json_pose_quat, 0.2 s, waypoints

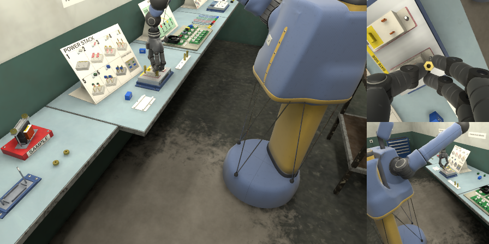R 747 -97 923, -2 -2 -100, -51 86 -1, 0, tips 0 -12 177, 15 14 179, -15 4 175. Base. Camera 752 1184 1579, -10 -77 -63, -99 11 3
{"arm": {"position": [0.747, -0.097, 0.923], "rotation": [0.010, 0.265, -0.964, 0.007], "gripper": 0.000, "thumb": [0.000, -0.012, 0.177], "index": [0.015, 0.014, 0.179], "middle": [-0.015, 0.004, 0.175]}, "base": [0.000, 0.000, 0.000]}

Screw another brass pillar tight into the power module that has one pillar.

{"arm": {"position": [0.748, -0.100, 0.923], "rotation": [0.014, 0.043, -0.999, 0.008], "thumb": [0.000, -0.005, 0.174], "index": [0.015, 0.002, 0.174]}}
